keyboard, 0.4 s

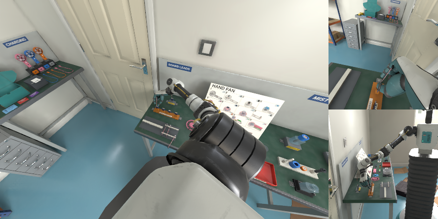R -60 657 568, -30 89 -35, -84 -7 54, 7, tips 15 32 124, 16 63 125, 7 43 74, -10 41 66, -22 39 59. Base. Head -48 52. Camera 1540, 0 79 61, 100 0 0

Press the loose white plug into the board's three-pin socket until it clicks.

> d1 f2 s1 k5 e14 x1
